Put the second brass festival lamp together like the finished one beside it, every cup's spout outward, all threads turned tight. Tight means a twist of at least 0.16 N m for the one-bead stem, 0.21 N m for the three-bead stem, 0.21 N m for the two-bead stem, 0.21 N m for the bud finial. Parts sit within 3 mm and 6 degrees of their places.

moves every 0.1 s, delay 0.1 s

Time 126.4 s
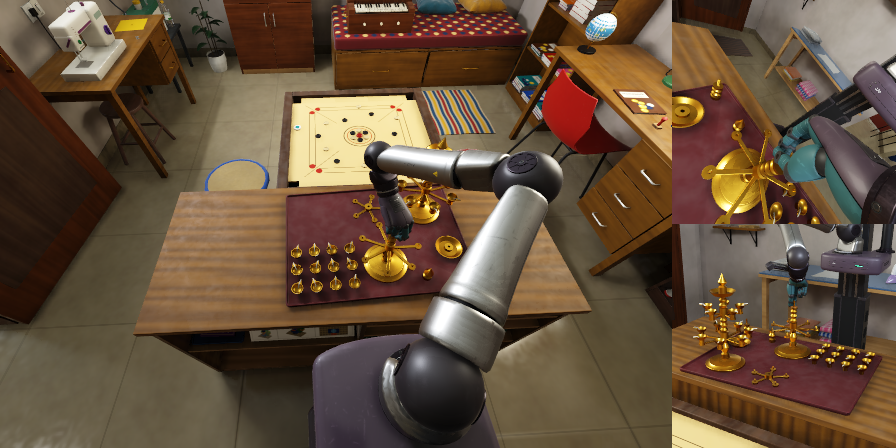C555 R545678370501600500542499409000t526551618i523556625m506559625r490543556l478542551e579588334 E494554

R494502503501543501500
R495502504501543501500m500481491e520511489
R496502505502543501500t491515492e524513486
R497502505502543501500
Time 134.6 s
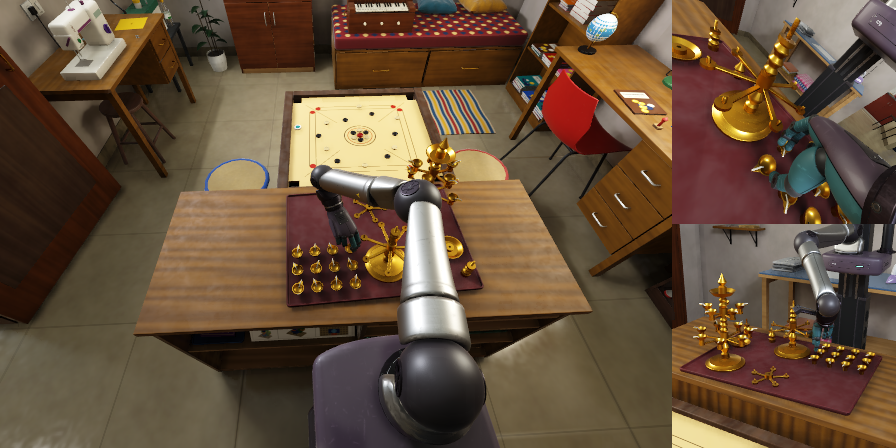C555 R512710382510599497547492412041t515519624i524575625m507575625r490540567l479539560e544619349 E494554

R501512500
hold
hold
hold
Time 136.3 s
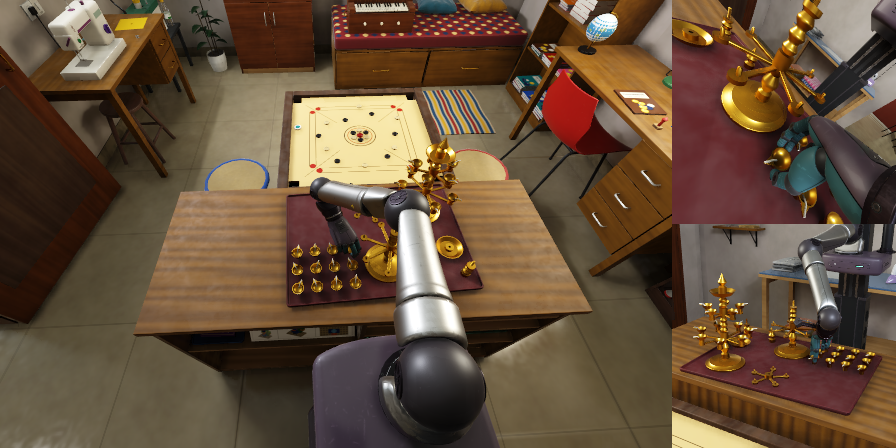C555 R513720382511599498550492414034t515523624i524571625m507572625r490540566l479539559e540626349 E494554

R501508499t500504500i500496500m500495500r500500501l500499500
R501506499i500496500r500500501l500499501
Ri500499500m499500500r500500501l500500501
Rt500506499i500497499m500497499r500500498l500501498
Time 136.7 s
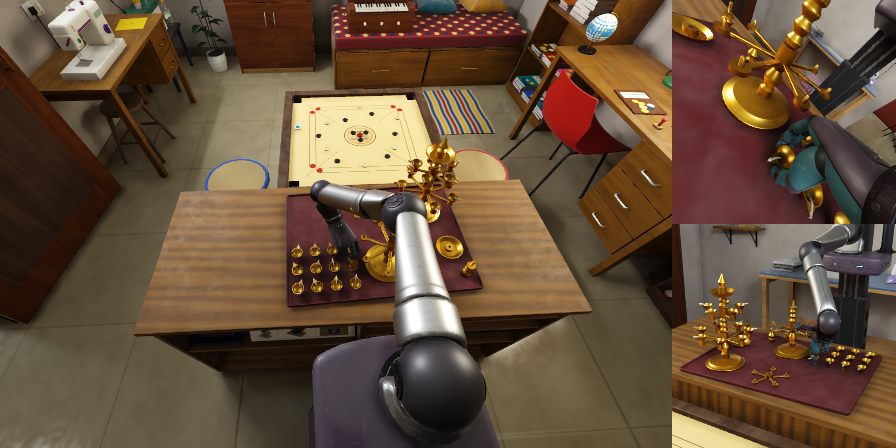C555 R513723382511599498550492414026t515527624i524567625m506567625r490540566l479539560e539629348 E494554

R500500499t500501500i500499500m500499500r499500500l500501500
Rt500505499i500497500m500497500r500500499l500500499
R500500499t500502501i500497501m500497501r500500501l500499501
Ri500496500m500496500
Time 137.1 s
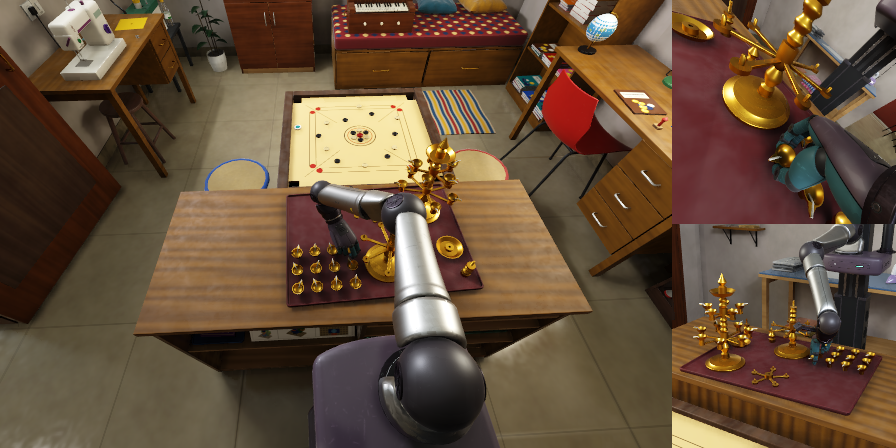C555 R513723382511599498550493414019t515531624i524565625m506565625r490540565l478539559e538629348 E494554

Rt500502500i500495500m500496500
Ri500499500m500499500
Rt500506498i500498499m500499499r500500499l501501499
Rt501511497i499496498m500497498r500500497l501501497
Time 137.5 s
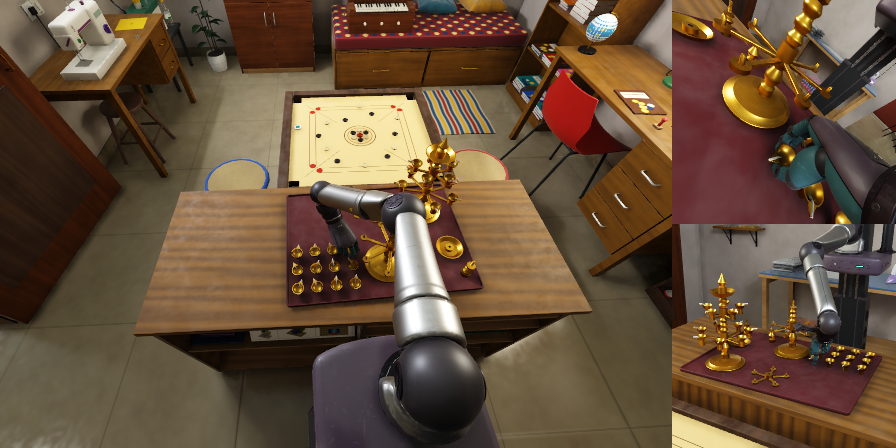C555 R513724382511599498550492414016t515531624i524563626m506562625r490540566l478539559e538629348 E494554

Ri499495498m500496498
Ri499495499r500500497l501500497
Rm500496499r500500497
Rl500500498
Rr500500497l500500498
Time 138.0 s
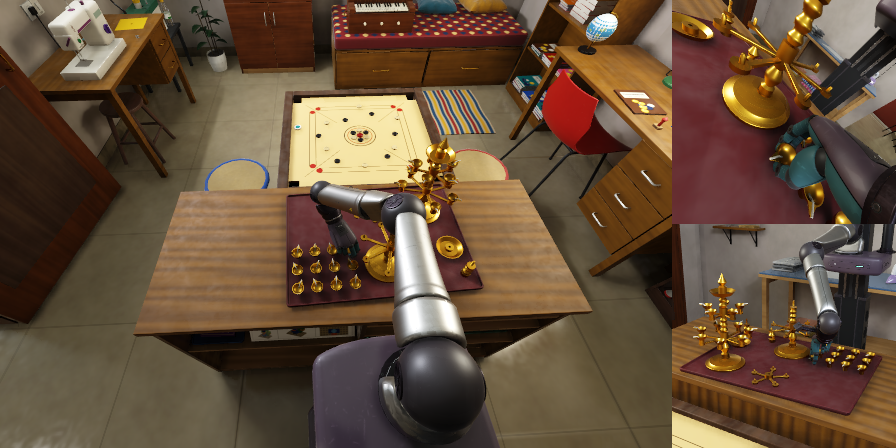C555 R513724382511599498550492414013t515534624i524562625m506562624r490540561l479540555e538629348 E494554

hold
Rr500501497l500501498
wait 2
R502488499r500501499l500501499
R501475499
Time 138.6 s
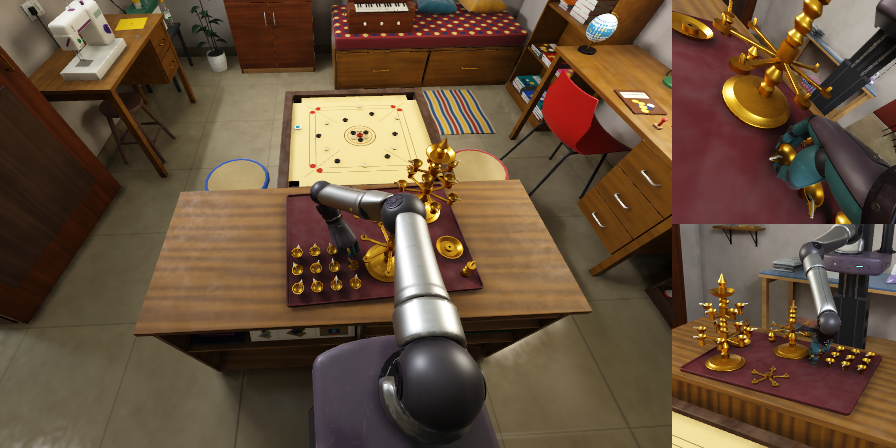C555 R513724382511599498550492414013t515534624i524562625m506561625r490541558l479541552e538629348 E494554

R497457500500498500500
R492446502500495500500r499501499l500501499
R487439505500492500500
R487438507500489500500e494457503
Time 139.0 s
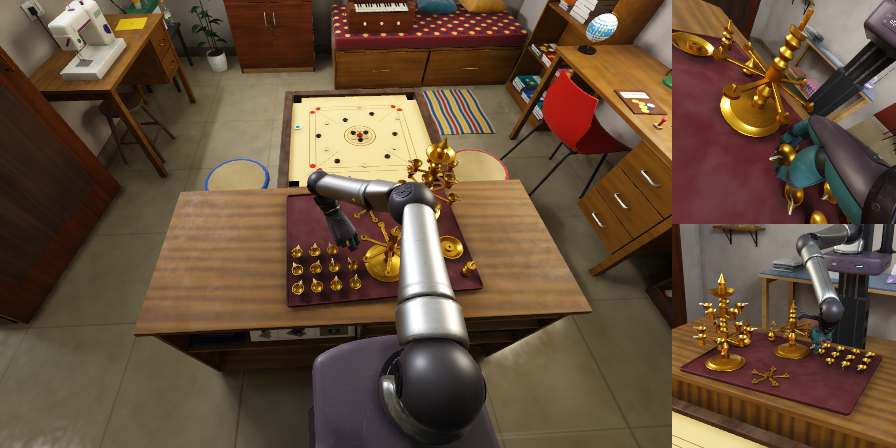C555 R511710383511599498553493416013t515534624i524562625m506561625r490542557l478542551e541621349 E494554

R501442510500484500500e495448500
R519449513500479500500e503445497
R541465514500476500500
R555479514500475500500
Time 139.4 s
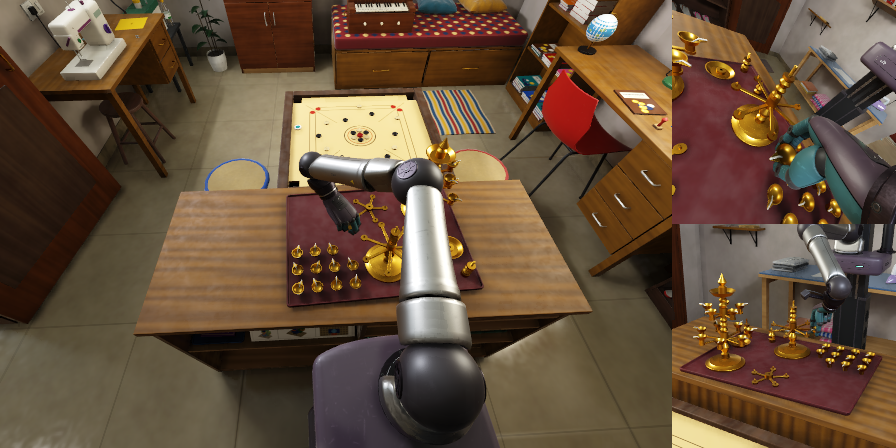C555 R513691387511599501568493427013t515534624i524562625m506561625r490542556l478542551e541605350 E494554

R562493513500476500500
R561501512500478500500
R549507509500482500500
R535511506500487500500
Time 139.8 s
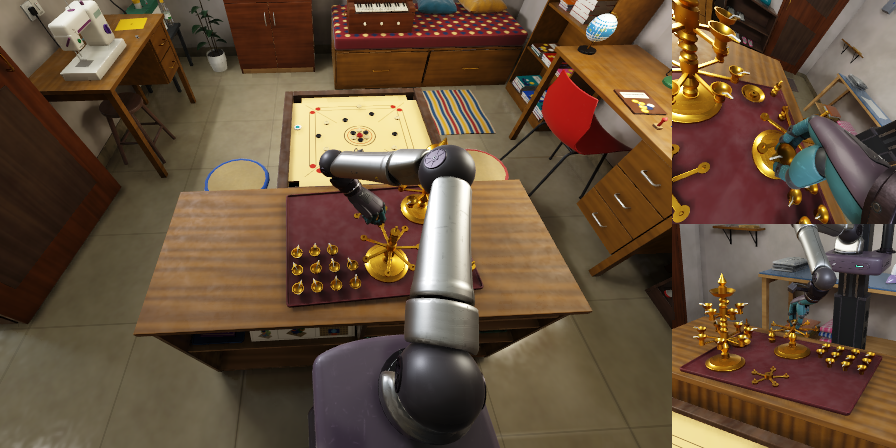C555 R532689391510599504586493449013t515534624i524562625m506561625r490542556l478542551e551595347 E494554

R519509503
hold
hold
R501500499
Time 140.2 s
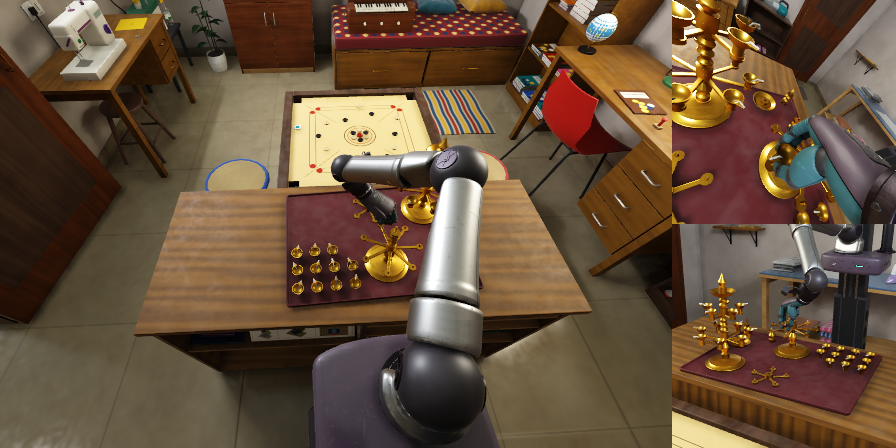C555 R539692393510599505590493456013t515534624i524562625m506561625r490542556l478542551e556594346 E494554

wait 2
R500499499500501500500
R498500499500502500500
R498500499500503500500
R498501499
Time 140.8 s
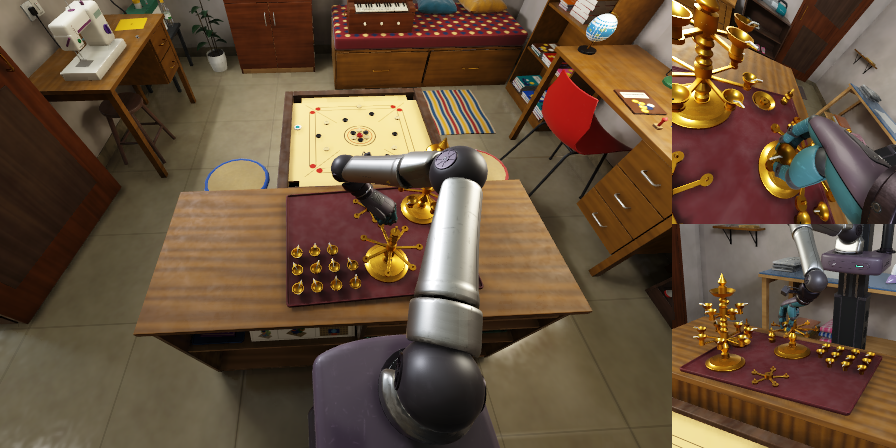C555 R538692393510599504589493455013t515534624i524562625m506561625r490542556l478542551e556594346 E494554

R500502499
R500503499
R501505499
R501506499
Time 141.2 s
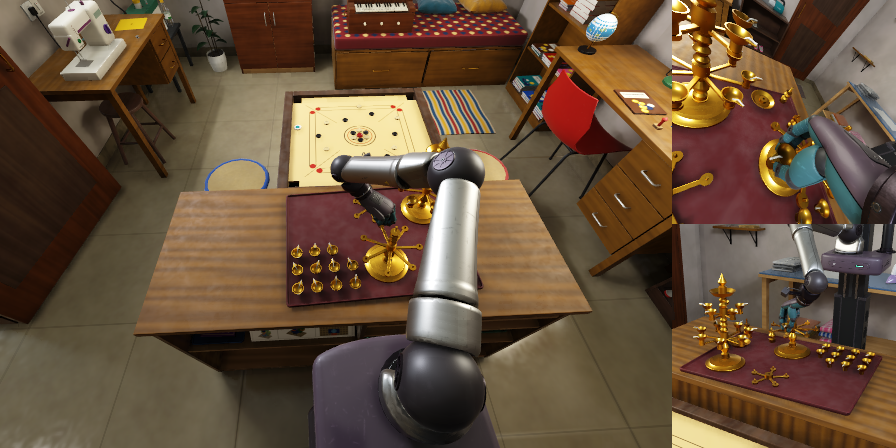C555 R538693393510599504588493454013t515534624i524562625m506561625r490542556l478542551e556595346 E494554

R501506499
R500506499
R500506499
R500507499
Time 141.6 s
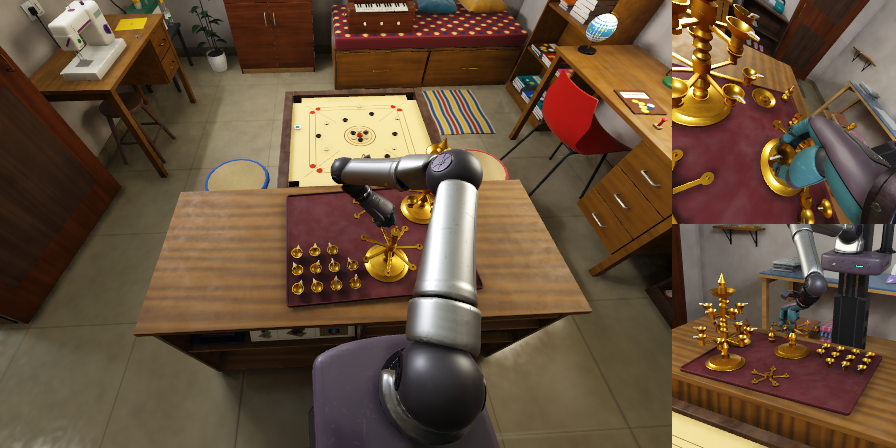C555 R538695393510599504588493454012t515534624i524562625m506561625r490542556l478542551e555597346 E494554

R501505499
hold
hold
hold
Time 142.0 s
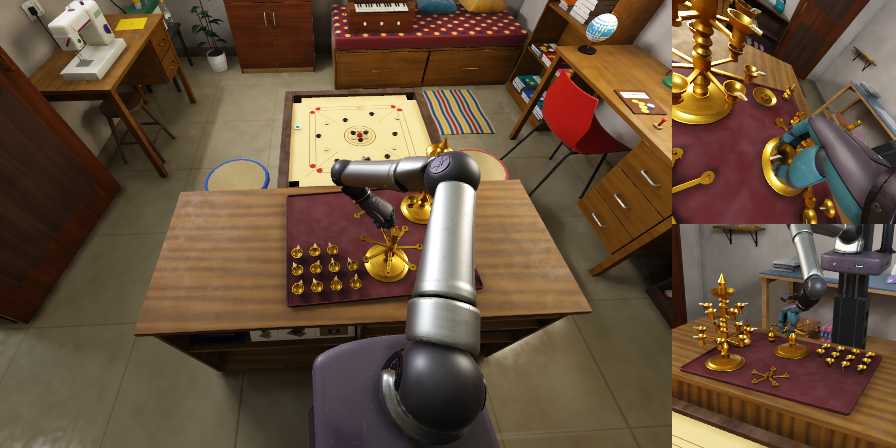C555 R538697393510599504588493454012t516534624i524562625m506561625r490542556l478542551e555598347 E494554

Rt500506498i499496499m500498499
Rt500502500i500499500m500499500
Rt500499500i500501500m500501500
Rt500497500i500503500m500503500
R500499499t500495500i500505500m500505500
Rt500486500i500513500m500513500r500500503l501498503
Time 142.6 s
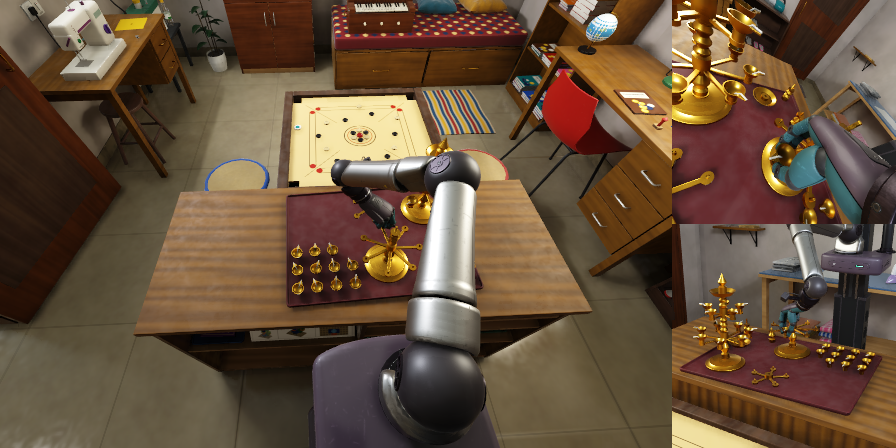C555 R538697393510599504588493454017t515531624i524564625m506563625r490542556l478542551e555598347 E494554

Rt500488500i500510500r500499504l501497504
Rr500498507l500499503
Rl500499502
Rr500499505l500500502
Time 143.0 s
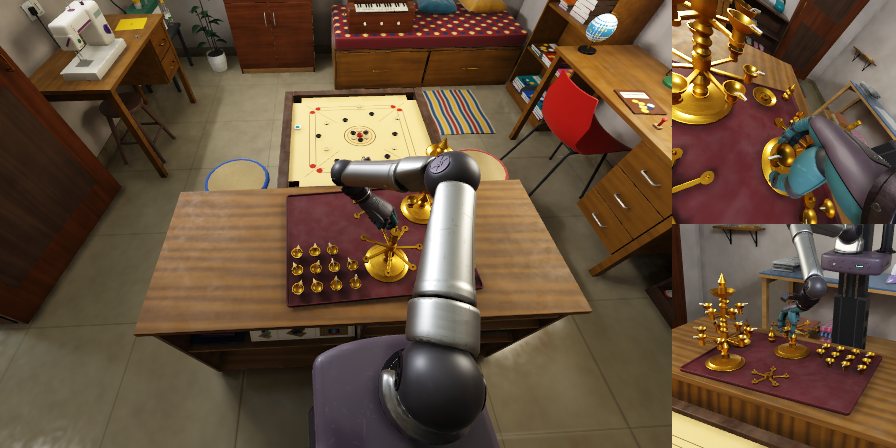C555 R538697393510599504588493454041t515519624i524575625m506575625r490540562l478540555e555598347 E494554

Rr500500502
Rr500500502l500500502
hold
Rl500500502
hold
Rl501500501
Rl501500501
R501493499t500502500i500499500l501499501
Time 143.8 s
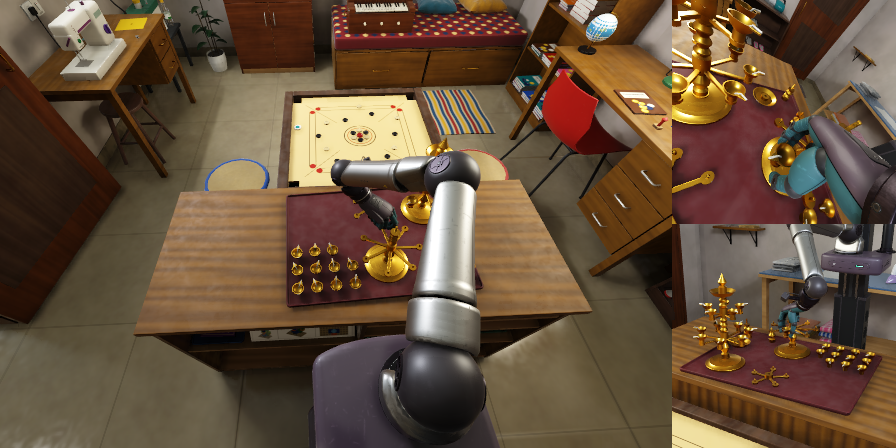C555 R538697393510599504588493454042t515518624i524575625m506575625r490540566l478540559e555598347 E494554

R501483499t500507500i500497500m500498500r500501498l500500499
R500469497500502500500t500502500i500499500m500500501r500501500l500500501
R497457494500506500500t500498500i500501500l500500501
R491460488499515501500r500500501
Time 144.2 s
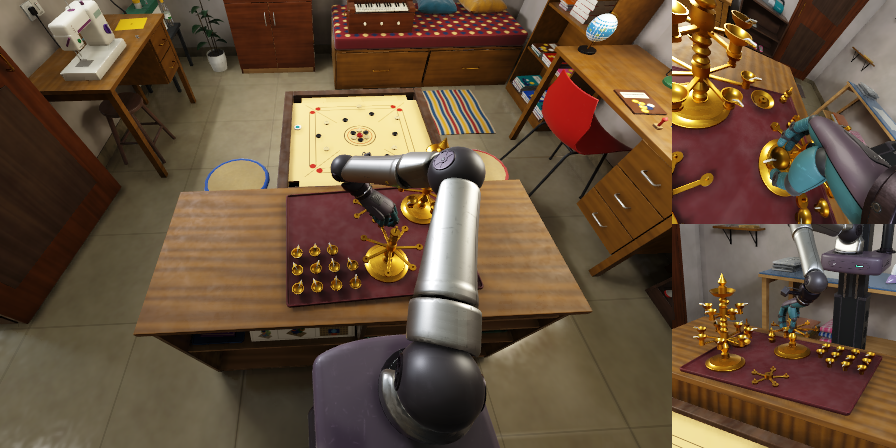C555 R538691393510599504588493453037t515522624i524573625m506575625r490541566l479539559e556595346 E494554

R483476481498526501500
R477495475498534502500
R473509472498539502500
R473515470498540502500
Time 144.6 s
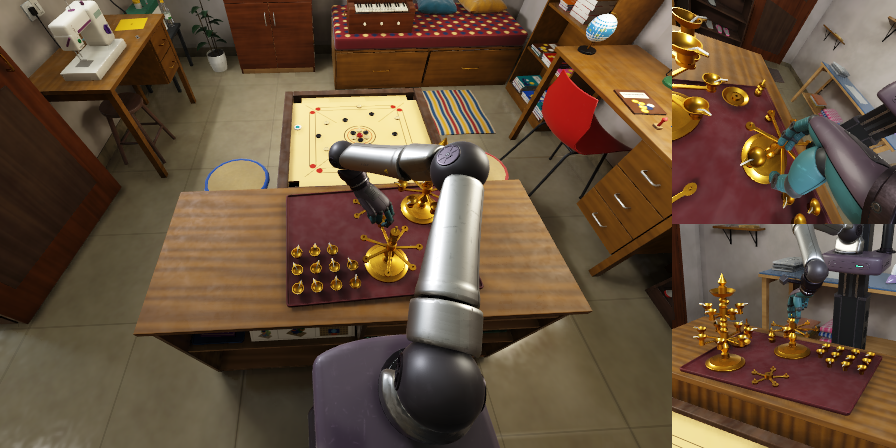C555 R532683386509600500570493429041t515519624i524575625m506575626r490541566l478539560e556591345 E494554

R473518469498541502500
R474519470498541503500
R474519470499541503500
R474522470499541503500
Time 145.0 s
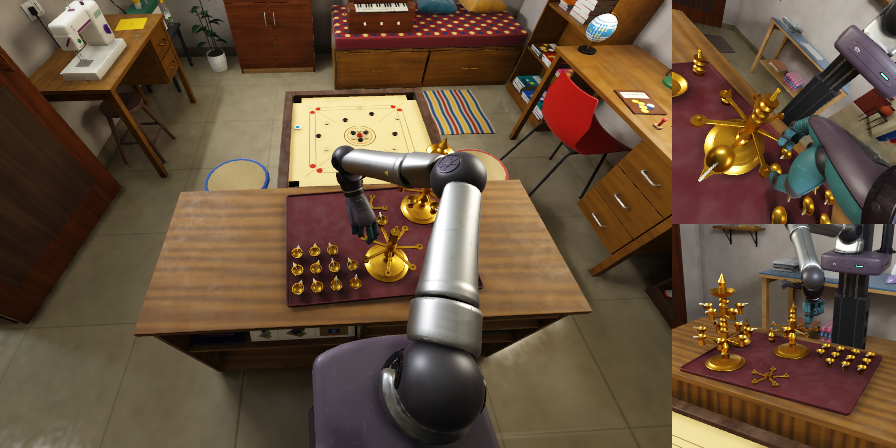C555 R523689376506600495530493405041t515519624i524575625m506575626r490541566l478539560e558598346 E494554

R474527470500540503500
R478536474500534503500
R485547481500524502500
R492550489500513502500
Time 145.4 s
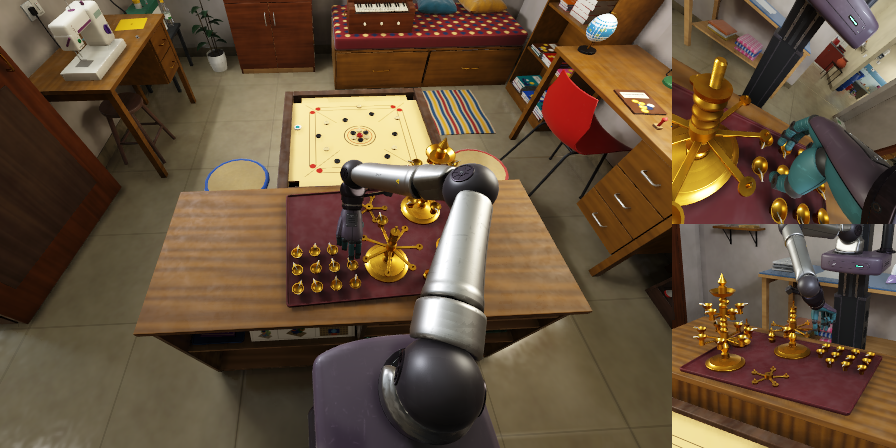C555 R514699367500600493488493401041t515519624i524575625m506575626r490541566l478539560e565604345 E494554

R497545495500506501500
R499531498
R501517499
R501506499
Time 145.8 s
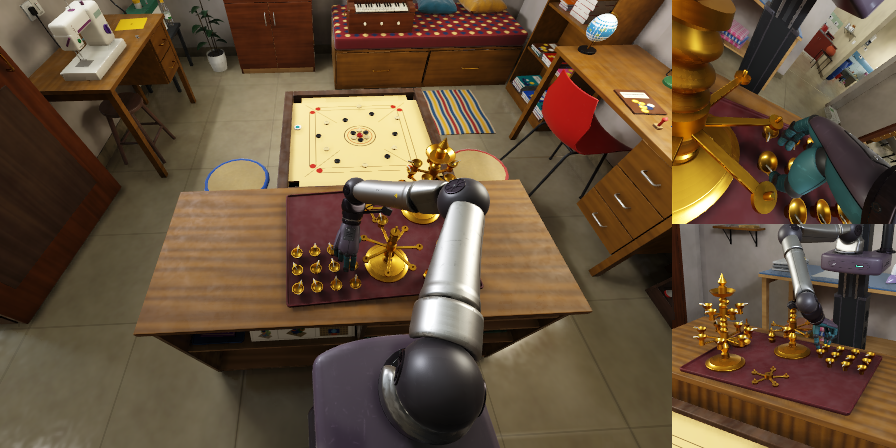C555 R513714366499600493479492402041t515519624i524575625m506575626r490541566l478539560e565614345 E494554

hold
hold
R503504500
R505509501
R505513501
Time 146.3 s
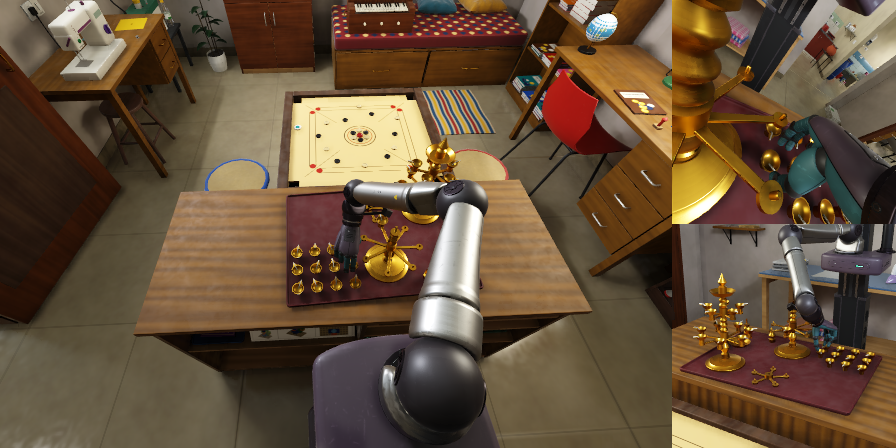C555 R513715366499600493480493402041t515519624i524575625m506575626r490541566l478539560e565615345 E494554

R503514500m500499499
R502513499t500505500i500498500m500497499r500500499l500500499
R501511499t500504500i500496500m500495500r500499500l501500500
R501510499t500501500i500498500m500499500
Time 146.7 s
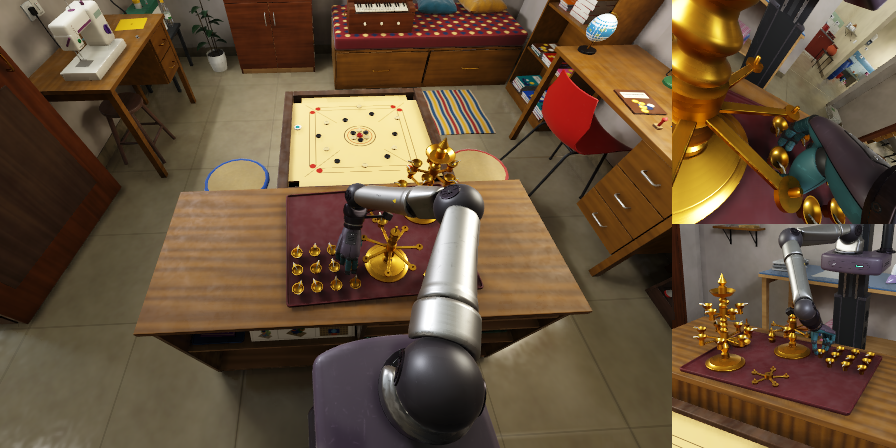C555 R514720366499600493480493402037t515521624i524573625m506573625r490540566l478539559e564618345 E494554

R501509500t500503500i500498500m500499500r500500499l500500499
R501508499i500496500m500495500r500501500l500499500
R500506499m500496500l500500501
R500504499t500499500i501500500m500501500r500500501l500500501
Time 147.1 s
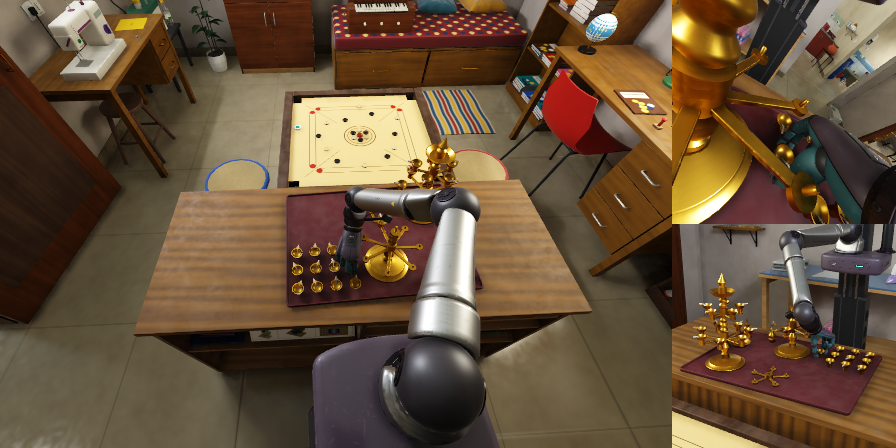C555 R514723366499600493480493402030t515524624i524569625m506569625r490540566l479539559e563621345 E494554

Rt500504500i500498500m500499500r500500499l500500499
Rt500502500r500499500l500500499
Rr500500499
Rt500506499i499496499m500496499r500500498l501501498
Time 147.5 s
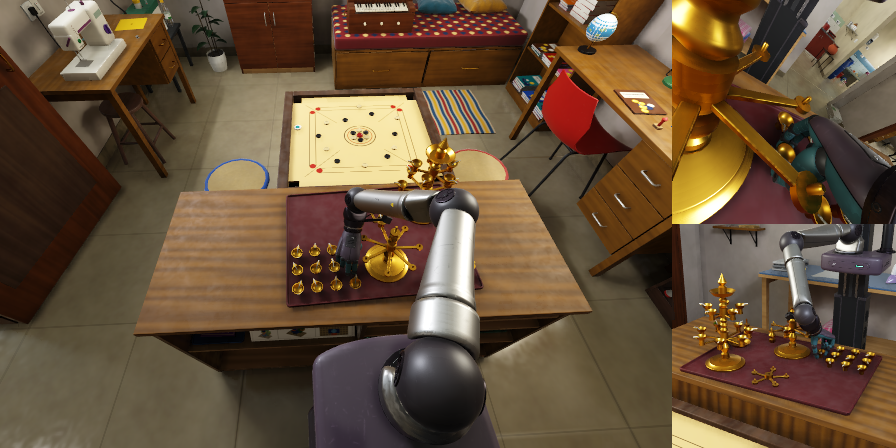C555 R514724366499600493480493402026t516526624i524567625m506568625r490540566l478539559e563622345 E494554

Rt500510498i499495499m500494499r500500497
Rt500510498i500495499m500495499r500500497l501501497
Rt500507498i500496499m500496499r500500497
Ri500495499m500497499r500500497l500500498
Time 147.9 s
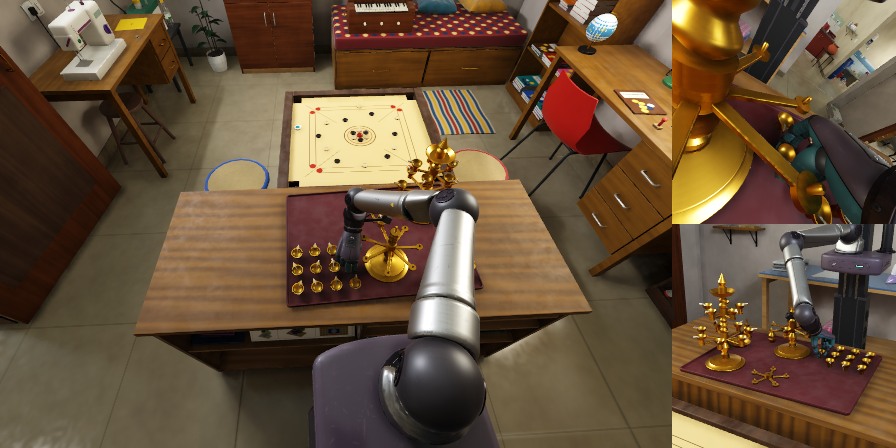C555 R514724366499600493480493402014t515534623i523563625m506563624r490540563l479540556e563622345 E494554

Rm500497499r500500497l500500498
Rt501505499l500500498
Rm500497499r500501497l500501498
Rt501506499i499496499l500501498
Ri499495499r500501498l500501498
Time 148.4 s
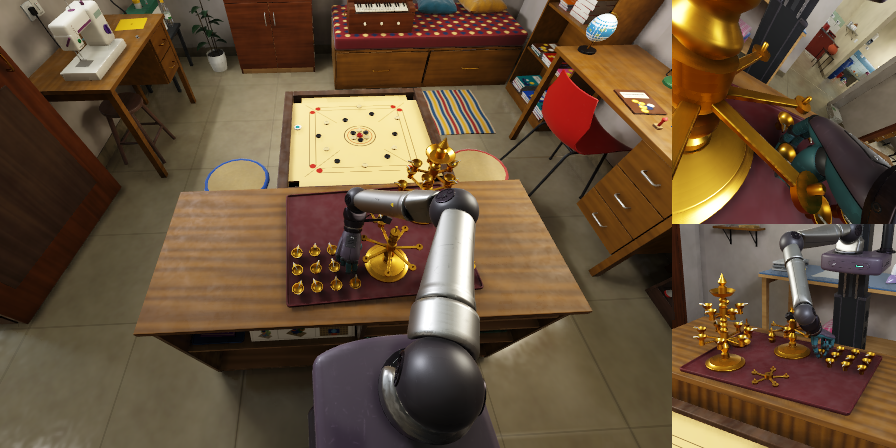C555 R514724366499600493480493402013t515534623i524562624m507561624r490540559l479540553e563622345 E494554

Rr500501498
Rt501507498l500501499
Rm499497499r499501499
hold
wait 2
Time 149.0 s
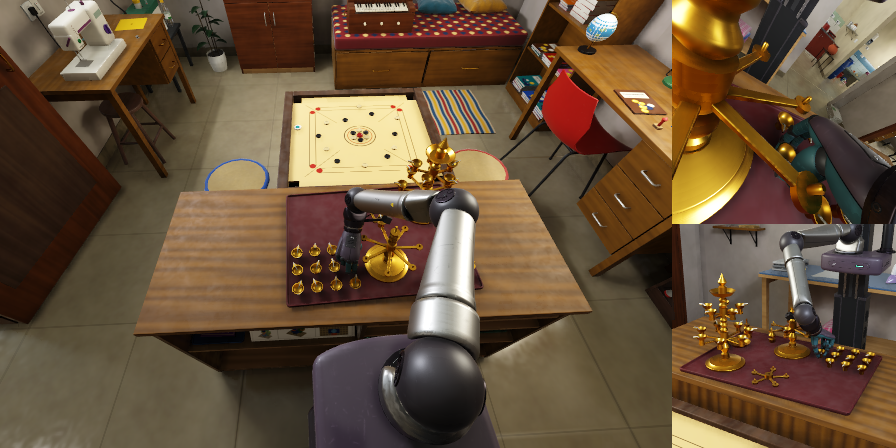C555 R514724366499600493480493402012t515534623i523562625m506561624r490542556l478542551e563622345 E494554

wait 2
R500489499500498500500
R500476499500497500500
R500459499500495500500
R501447499500494500500
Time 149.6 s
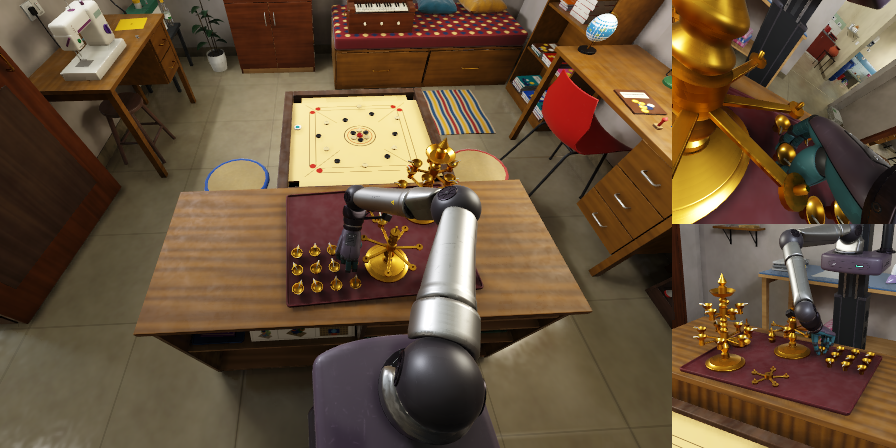C555 R514719366499600493482493402012t515534623i523562625m506561624r490542556l478542551e563620345 E494554

R502439501500491500500
R503437504500488500500
R507440511500481500500
R511447519500474500500
